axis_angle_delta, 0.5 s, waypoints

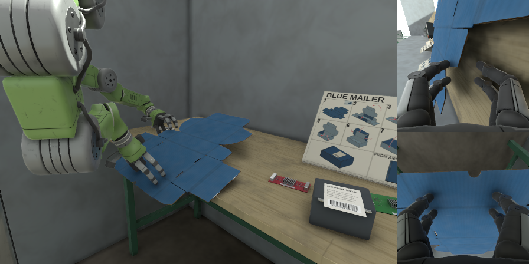R 331 -12 800, 52 0 -85, 1 100 0, 111, tips 18 -63 147, 18 64 147, -18 62 147, -18 -62 147. L 589 204 848, 7 -89 -45, -2 45 -89, 48, tips 18 32 147, 18 -32 147, -18 -32 146, -18 32 147. Base. Camera -53 -681 1165, 65 70 -28, 74 -68 1

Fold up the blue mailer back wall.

right position: 0.0 0.0 0.2; rotation: -0.41 -0.91 0.04 0.5; gripper: 10.9; index: 0.0 -0.2 0.0; middle: 0.0 0.0 0.0; ring: 0.0 0.0 0.0
left position: 0.0 -6.2 0.1; rotation: -0.98 -0.02 -0.18 6.8; gripper: 4.8; thumb: 0.0 0.0 0.0; index: 0.0 0.0 0.0; middle: 0.0 0.0 0.1; ring: 0.0 -0.1 0.0
base: 0.0 0.0 0.0
